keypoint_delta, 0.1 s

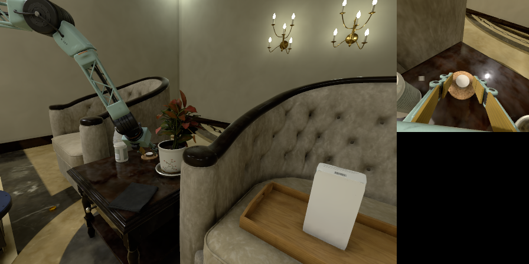R -297 437 1035, 7 71 70, 99 0 -10, 66. Base. Camera 940, 1 28 96, 100 -2 0

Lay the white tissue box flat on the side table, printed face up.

R500486498501500500501500500
